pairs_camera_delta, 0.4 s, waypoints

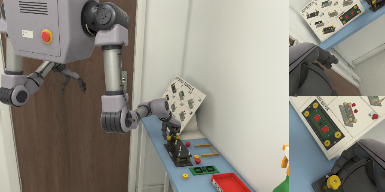R 125 209 1276, -7 94 34, 74 -18 65, 29, tips 15 25 124, 22 69 125, 5 69 125, -11 40 64, -27 38 58. L -400 -25 1379, -6 94 34, -94 7 -34, 96, tips 15 12 123, 26 -105 124, 5 -106 125, -16 -106 122, -40 -102 103. Base. Camera 1484, 6 -94 -34

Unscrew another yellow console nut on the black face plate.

R: position x=+1 y=+0 z=+2 rotation rx=-3.4 ry=+47.3 rz=+16.5 grip=+1 thumb thumb_x=+0 thumb_y=-1 thumb_z=+0 index index_x=+0 index_y=+0 index_z=+0 middle middle_x=+0 middle_y=+0 middle_z=+0 ring ring_x=+0 ring_y=+0 ring_z=+2 little little_x=+0 little_y=+0 little_z=+1 | L: position x=+0 y=+0 z=+0
